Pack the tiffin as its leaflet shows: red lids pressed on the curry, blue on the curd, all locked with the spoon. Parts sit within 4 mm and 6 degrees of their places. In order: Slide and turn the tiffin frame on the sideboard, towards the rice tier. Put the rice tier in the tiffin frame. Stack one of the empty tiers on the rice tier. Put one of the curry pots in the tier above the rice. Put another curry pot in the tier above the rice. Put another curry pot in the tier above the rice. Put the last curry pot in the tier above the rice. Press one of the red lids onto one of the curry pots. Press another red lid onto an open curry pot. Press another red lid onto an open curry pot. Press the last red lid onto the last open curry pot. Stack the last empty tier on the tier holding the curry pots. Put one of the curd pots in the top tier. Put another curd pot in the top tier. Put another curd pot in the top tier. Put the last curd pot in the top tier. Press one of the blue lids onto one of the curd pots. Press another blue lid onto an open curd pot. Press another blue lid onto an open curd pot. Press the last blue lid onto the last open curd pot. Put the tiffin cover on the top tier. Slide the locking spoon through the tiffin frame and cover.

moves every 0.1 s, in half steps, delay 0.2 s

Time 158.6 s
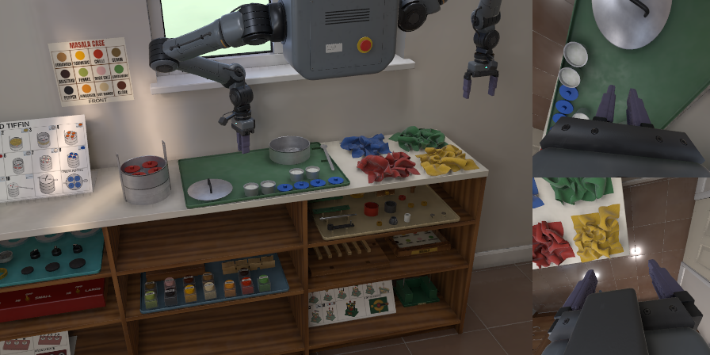C528 R695682751500600500597500523094e684551709 L473720726498600499452500587024e414619698

L591510554500516500500
L591510554502516499500
L590510553502516499500
L589510551502516499500e582506572
L582514549502514499500e580492569
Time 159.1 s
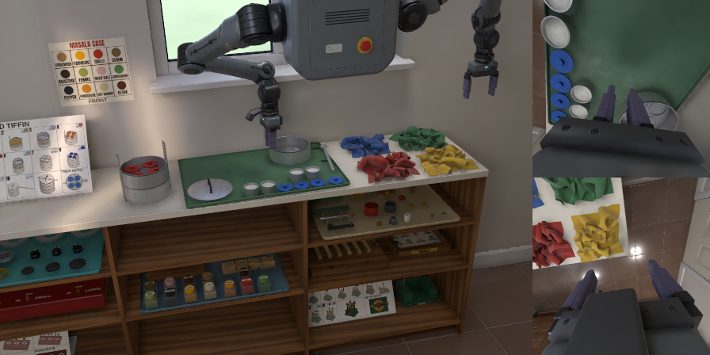C528 R695682751500600500597500523094e684551709 L498723742499600499465501594024e433628722

L568518542502512499500e572498550
L544520526500508500500
L522520511500506500500
L507512505
hold
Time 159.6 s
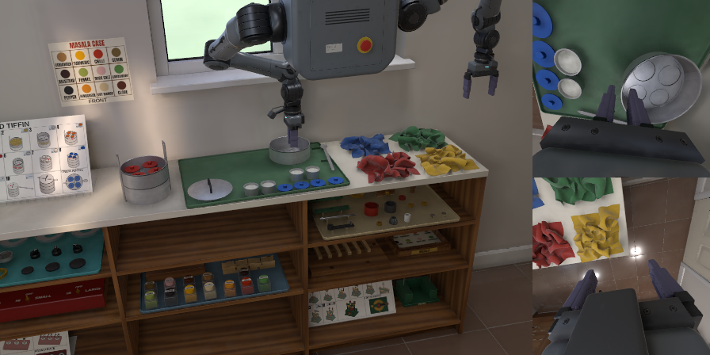C528 R695682751500600500597500523094e684551709 L518727753500600500477500597024e453629737

hold
hold
L500508500
L498520501
L500534500
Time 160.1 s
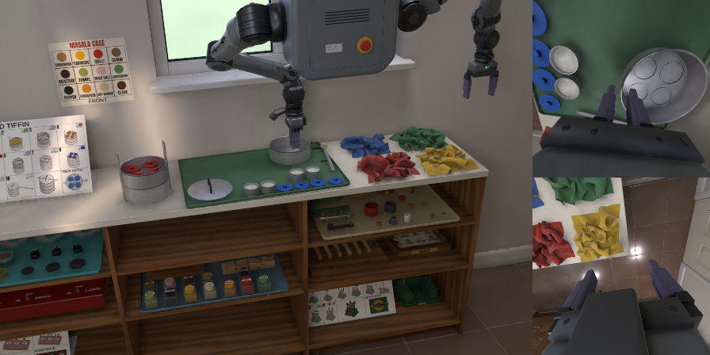C528 R695682751500600500597500523094e684551709 L519729754500600500478500598024e454630737

L500540500500498500500
L500534500
L498524501500500500476
L500514500
hold
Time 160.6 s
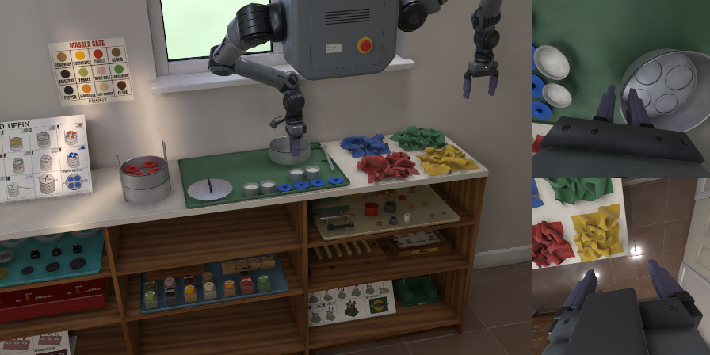C528 R695682751500600500597500523094e684551709 L519737754500600500477500597024e456634735

L500502500
hold
hold
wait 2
L498490501
L496476498
